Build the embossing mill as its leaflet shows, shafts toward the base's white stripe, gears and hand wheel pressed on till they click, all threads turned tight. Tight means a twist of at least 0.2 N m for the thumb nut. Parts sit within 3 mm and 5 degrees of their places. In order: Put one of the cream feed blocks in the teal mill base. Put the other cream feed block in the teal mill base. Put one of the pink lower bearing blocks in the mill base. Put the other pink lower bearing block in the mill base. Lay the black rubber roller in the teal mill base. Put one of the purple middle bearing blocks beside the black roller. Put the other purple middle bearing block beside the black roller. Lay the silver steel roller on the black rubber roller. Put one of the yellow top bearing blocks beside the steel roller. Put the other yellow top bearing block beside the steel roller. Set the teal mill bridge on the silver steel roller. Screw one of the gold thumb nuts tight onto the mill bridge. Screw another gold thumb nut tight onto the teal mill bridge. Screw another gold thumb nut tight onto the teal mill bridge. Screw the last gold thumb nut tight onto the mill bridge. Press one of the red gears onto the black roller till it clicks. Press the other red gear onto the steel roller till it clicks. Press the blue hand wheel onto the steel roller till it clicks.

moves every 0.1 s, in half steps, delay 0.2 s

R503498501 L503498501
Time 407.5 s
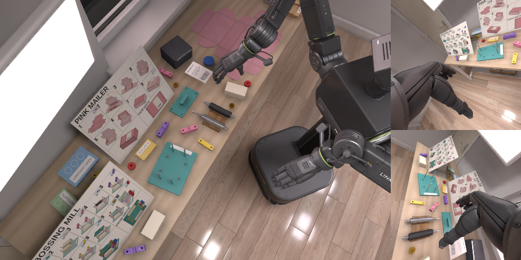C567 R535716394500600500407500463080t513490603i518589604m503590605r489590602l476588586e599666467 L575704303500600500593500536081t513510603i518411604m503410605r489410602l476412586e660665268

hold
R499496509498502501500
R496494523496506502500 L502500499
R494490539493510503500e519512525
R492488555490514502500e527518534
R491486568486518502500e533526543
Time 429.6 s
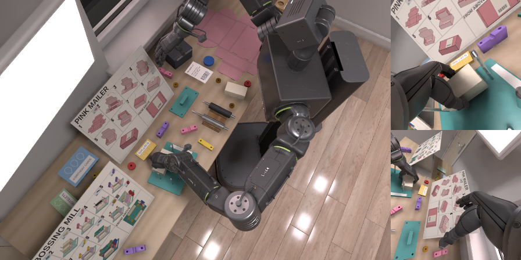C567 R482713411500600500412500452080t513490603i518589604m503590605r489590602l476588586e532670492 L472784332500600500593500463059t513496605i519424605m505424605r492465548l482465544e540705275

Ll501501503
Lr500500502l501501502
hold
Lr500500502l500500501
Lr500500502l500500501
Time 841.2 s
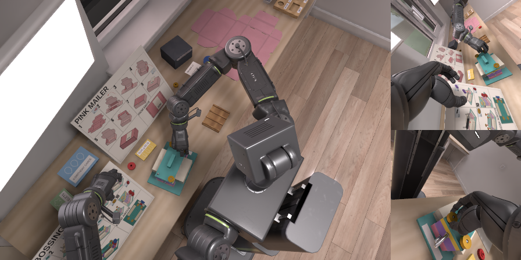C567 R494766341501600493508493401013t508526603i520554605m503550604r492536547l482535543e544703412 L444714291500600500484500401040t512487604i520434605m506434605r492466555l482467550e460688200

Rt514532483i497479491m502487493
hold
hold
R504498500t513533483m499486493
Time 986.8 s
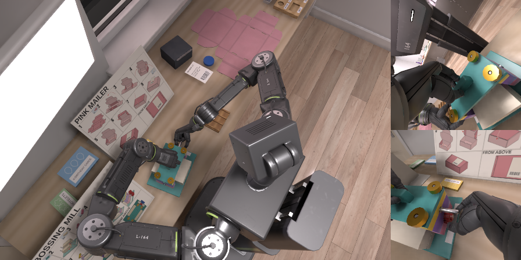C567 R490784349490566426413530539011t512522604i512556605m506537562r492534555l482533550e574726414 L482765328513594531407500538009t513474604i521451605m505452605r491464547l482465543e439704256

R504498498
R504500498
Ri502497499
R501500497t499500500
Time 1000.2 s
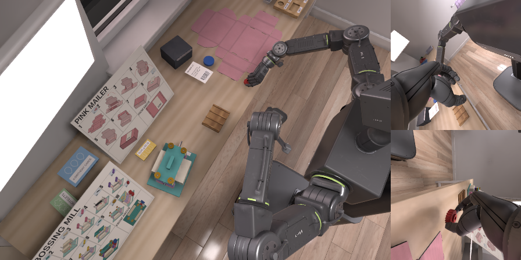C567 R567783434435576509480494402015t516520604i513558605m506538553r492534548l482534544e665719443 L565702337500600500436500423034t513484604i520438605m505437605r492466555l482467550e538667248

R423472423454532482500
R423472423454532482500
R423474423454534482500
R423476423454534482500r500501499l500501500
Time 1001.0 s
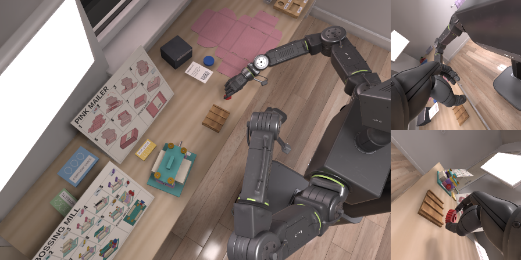C567 R540774407454587485439456434015t515520604i513558605m506538553r491536547l482535543e643721443 L565702337500600500436500423034t513484604i520438605m505437605r492466555l482467550e538667248

R425490423455534484500
R423494423455534484500
R423498423454534482500
R423500423456534481500
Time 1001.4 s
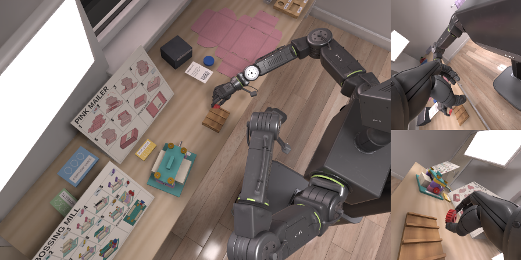C567 R526772393459586469423449462015t515520604i513558605m506538553r491536547l482535543e629721440 L565702337500600500436500423034t513484604i520438605m505437605r492466555l482467550e538667248

R425502423456536481500e406486450
R426502424456536481500e406478444
R426500424456536481500e404482433
R424500425456534483500t502538481i507462479e410486427
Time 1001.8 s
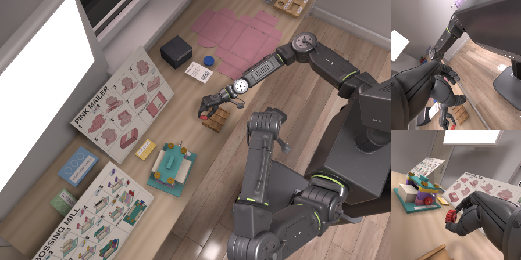C567 R512772379461579454412453493015t515520604i513558605m506538553r491536547l482535543e613720433 L565702337500600500436500423034t513484604i520438605m505437605r492466555l482467550e538666248

R426502424456534483500
R434508430464530487500
R452520435475520491500
R470524452487512495500
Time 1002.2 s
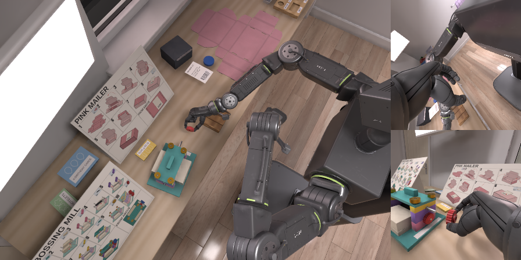C567 R499772365458569441409465523015t512520604i513559605m506538553r491536547l482535543e598718421 L565702337500600500436500423034t513484604i520438605m505437605r492466555l482467550e538666248

hold
hold
R502500499
hold
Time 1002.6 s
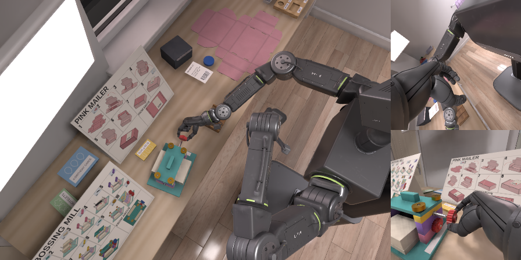C567 R493775358457565438410471532015t511521604i513559605m506538553r491536547l482535543e590721412 L565702337500600500436500423034t513484604i520438605m505437605r492466555l482467550e538666248

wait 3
R505498502
Rt507537482
R503498503
hold
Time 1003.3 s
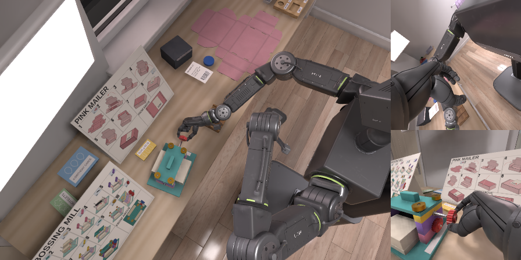C567 R493775358457566438410471532015t511521604i513559605m506538553r491536547l482535543e590721412 L565702337500600500436500423034t513484604i520438605m505437605r492466555l482467550e538666248

hold
hold
L486510497501490497500
L465520493502478495500
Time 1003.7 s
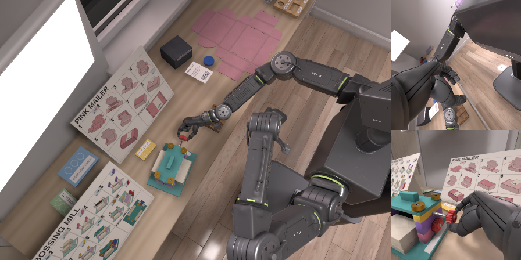C567 R493775358457566438410471532015t512520604i513559605m506538553r491536547l482535543e590721412 L565702337500600500436500423034t513484604i520438605m505437605r492466555l482467550e538666248

L442534489501462493500
L428542488503452490500
L420548489503446490500
L417552488503444490500e509540458
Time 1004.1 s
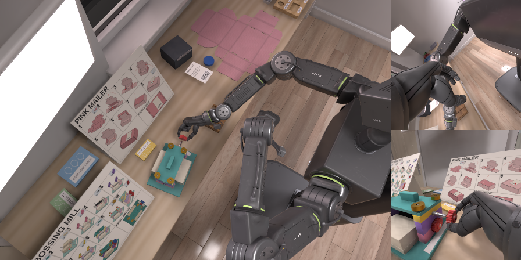C567 R493775358457566438410471532015t512520604i513559605m506538553r491536547l482535543e590721412 L560705336503600501445503416034t513484604i520438605m505437605r492466555l482467550e538670244

L417552488503444490500e510536461
L417552488503444490500
L415550487503444490500e503544471
L415552487503442490500e501546476
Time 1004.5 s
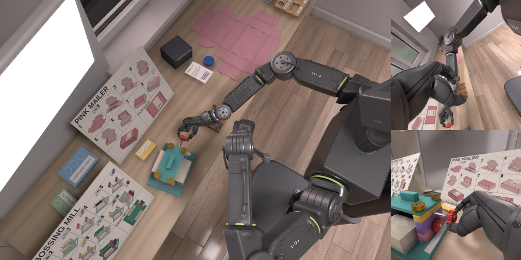C567 R493775358457566438410471532015t512520604i513559605m506538553r491536547l482535543e590721412 L545714334509599505476507403034t513484604i520438605m505437605r492466555l482467550e539678236

L415552487503442490500e499548481
L416552489503442490500e497544486
L416550489503442490500e496536491
L415550487503442490500e497530493
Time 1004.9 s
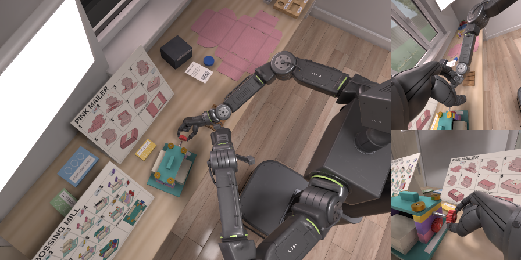C567 R493775358457566438410471532015t512520604i513559605m506538553r491536547l482535543e590721412 L529724332514598510511509401034t513484604i520438605m505437605r492466555l482467550e540686232

L417552487503442490500
L417552487503442490500
L417552488504444490500
L416550489504444490500e486512514
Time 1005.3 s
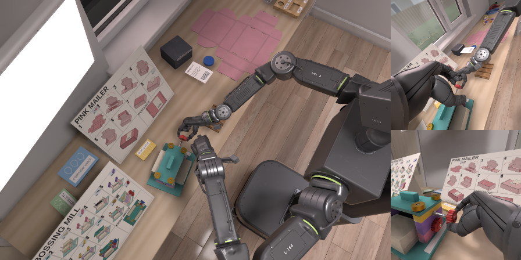C567 R493775358457566438410471532015t512520604i513559605m506538553r491536547l482535543e590721412 L514733330516597517545508411034t513484604i520438605m505437605r492466555l482467550e539692230

L415552487503442490500e483512518
Rt507537482i507462480 L415552487503442490500
L417550488503442490500
L420550489503446490500e474516532
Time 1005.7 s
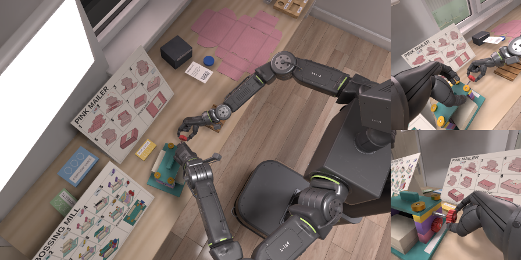C567 R493775358457566438410471532015t512520604i513559605m506538553r491536547l482535543e590721412 L499742328516595525573505432034t513484604i520438605m505437605r492466555l482467550e537694232

L438554491501456493500e477518529
Rt501537482 L457558496501470497500
L480558498500482500500
L494554500
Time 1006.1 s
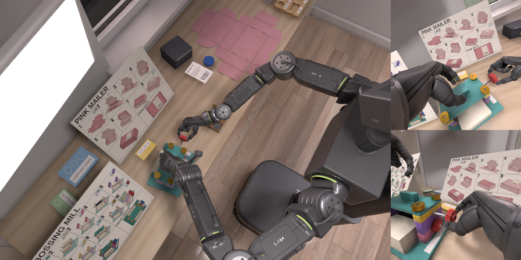C567 R493775358457566438410471532015t518520604i512559605m506538553r491536547l482535543e590721412 L484752326514594531591500458034t513484604i520438605m505437605r492466555l482467550e533696236

Rt499537482 L500546500
L503536501
L503522501
L503510501
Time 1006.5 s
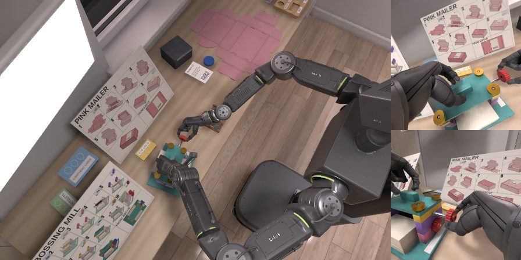C567 R493775358457566438410471532015t517521604i512559605m506538553r491536547l482535543e590721412 L481762326512594532594499466034t513484604i520438605m505437605r492466555l482467550e531699239

hold
hold
hold
hold
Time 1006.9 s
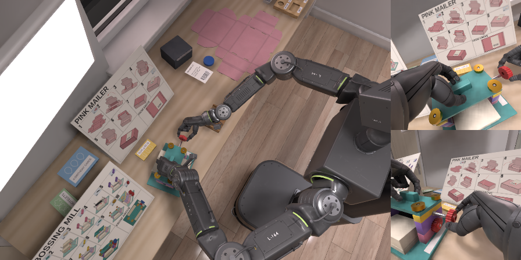C567 R493775358457566438410471532015t515521604i512559605m506538553r491536547l482535543e591721412 L481765326512594532594500466034t513484604i520438605m505437605r492466555l482467550e531700240

Rt500537482i507461479
L505498502
L506496504
hold
hold
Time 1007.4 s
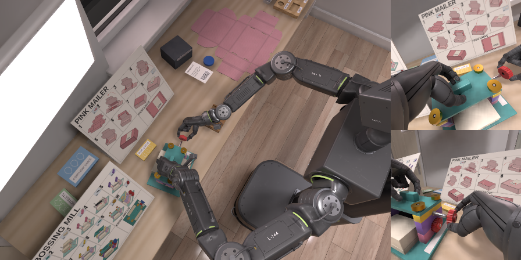C567 R493775358457566438410471532014t510521603i514559605m506538553r491536547l482535543e591721412 L481765326512594532594500466034t513484604i520438605m505437605r492466555l482467550e531700240

Rt510535483
hold
Rt513535483i505460478 Lt500498500i500501500m500502500
Lt500495500i500504500m500504500
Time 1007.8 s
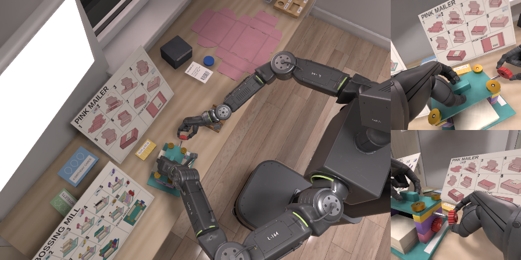C567 R493775358457566438410471532014t506522603i515559605m506538553r491536547l482535543e591721412 L482765326512594532594500466034t513484604i520438605m505437605r492466555l482467550e531700240

Lm500504500
Lt500496500i500503500m500504500
Rt508536482i507461479 Lt500496500i500503500m500504500
Li500503500m500504500
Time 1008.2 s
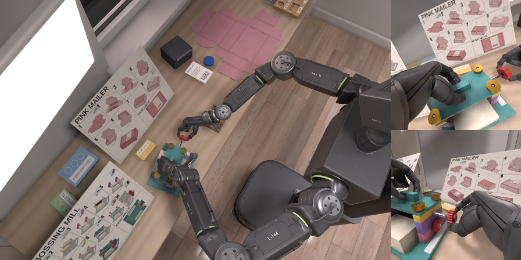C567 R493775358457566438410471532015t512521604i513559605m506538553r491536547l482535543e591721412 L482765326512594532594500466026t513480604i520441605m505441605r492466555l482467550e531700240

Lt500496500i500503500m500504500
Lt500496500i500503500m500504500
Rt501536482 Lt500496500i500503500m500504500
Lt500496500i500503500m501500500
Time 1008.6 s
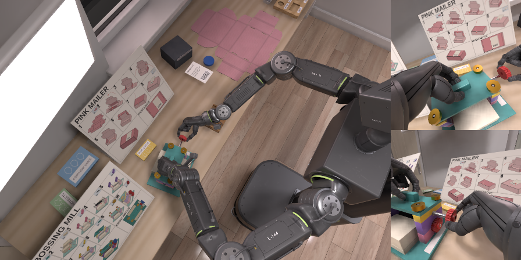C567 R493775358457566438410471532014t518521604i512559605m506538553r491536547l482535543e591721412 L482765326512594532594500466018t513476604i520445605m505446605r492466555l482467550e531700240

Lt500496500i500503501m500499500
Rt499536482 Lt500499500i500499501m500501500
Lt501485495i499506498m499510497r500500499l500500499
Lt503471486i498515494m499516493r500500497l501500498
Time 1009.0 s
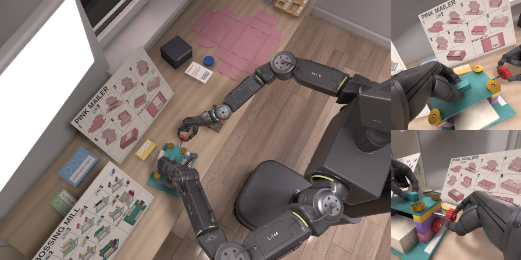C567 R493775358457566438410471532014t518521604i512559605m506538553r491536547l482535543e591721412 L482765326512594532594500466014t513473605i520447606m505446606r492466555l482467550e531700240

Lt505463477i497520491m499520489
Ll501500498
Lt506463478i497520491m499521489r500500498l500500498
Rt500536483i508461479 Lt506464478r500500498
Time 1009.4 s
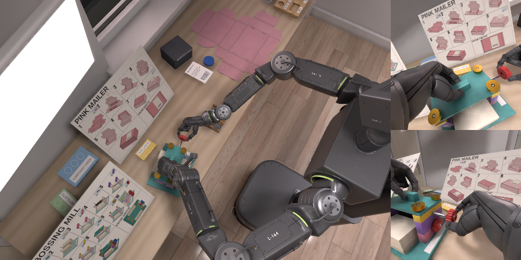C567 R493775358457566438410471532015t516521604i512559605m506538553r491536547l482535543e591721412 L482765326512594532594500466010t513470604i518448605m505448605r492466553l482467548e531700240

Lr500500498l500500498
hold
Lm498520489r500500498l501499498
hold
